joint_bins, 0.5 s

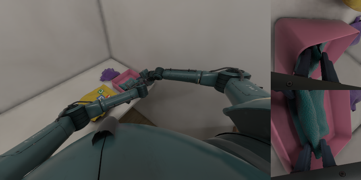R joints 64 46 -89 87 58 -28 -70, 596 -171 842, 59 40 -70, 58 40 71, 20. L joints 53 -8 -84 69 3 -88 23, 534 -84 842, 73 17 -66, 51 50 70, 21. Torso joints 412. Base. Head -14 50. Camera 104 -19 1335, 62 -16 -77, -24 -97 0

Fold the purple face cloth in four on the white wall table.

129 132 129 134 127 126 129 60 128 128 129 133 128 123 128 60 128 128 128 128 128 128
